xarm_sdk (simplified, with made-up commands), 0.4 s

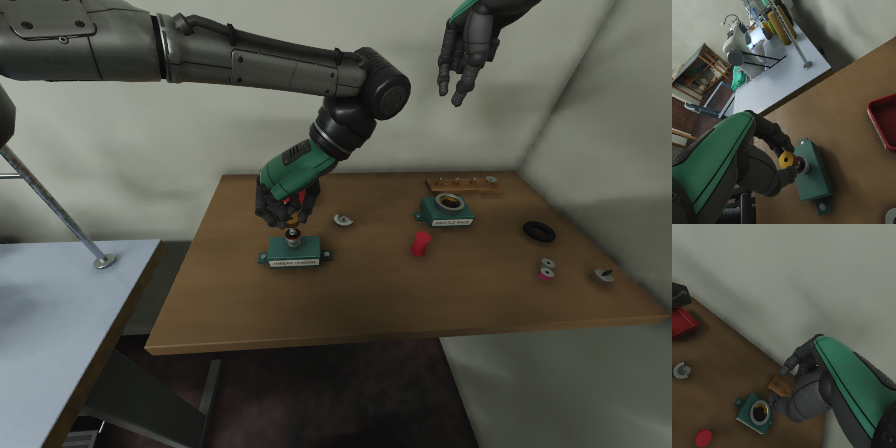R 565 -248 1119, 0 0 -100, 100 0 0, 15, tips 15 25 124, 15 68 125, 6 44 74, -10 40 66, -22 39 60. L 492 3 958, 1 1 -100, 7 -100 -1, 15, tips 14 -31 124, 24 -60 125, 6 -62 126, -10 -42 56, -22 -42 51. Base. Camera 178 -14 1230, 72 -13 -68, -15 -99 3
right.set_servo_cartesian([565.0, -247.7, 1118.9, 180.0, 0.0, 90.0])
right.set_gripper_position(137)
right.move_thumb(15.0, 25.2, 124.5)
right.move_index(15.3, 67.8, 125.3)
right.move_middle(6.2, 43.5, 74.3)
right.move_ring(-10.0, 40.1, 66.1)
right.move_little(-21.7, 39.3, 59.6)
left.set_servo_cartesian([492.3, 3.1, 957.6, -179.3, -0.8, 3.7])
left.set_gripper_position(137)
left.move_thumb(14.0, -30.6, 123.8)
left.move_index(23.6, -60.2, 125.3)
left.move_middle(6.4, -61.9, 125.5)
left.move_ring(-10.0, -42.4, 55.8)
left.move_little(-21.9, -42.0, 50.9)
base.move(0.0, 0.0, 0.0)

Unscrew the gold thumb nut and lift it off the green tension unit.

right.set_servo_cartesian([565.6, -247.0, 1118.5, 180.0, 0.0, 90.0])
right.set_gripper_position(140)
right.move_thumb(15.2, 24.8, 124.4)
right.move_index(15.1, 67.9, 125.3)
right.move_middle(6.2, 43.6, 75.0)
right.move_ring(-9.3, 40.2, 66.2)
right.move_little(-20.7, 39.4, 59.2)
left.set_servo_cartesian([493.1, 2.9, 959.2, -179.6, -0.3, 7.3])
left.set_gripper_position(2)
left.move_thumb(17.7, -46.5, 118.8)
left.move_index(22.6, -52.0, 122.2)
left.move_middle(5.4, -53.9, 121.5)
left.move_ring(-10.1, -42.6, 55.7)
left.move_little(-21.4, -41.6, 51.2)
base.move(0.1, 0.1, 0.0)
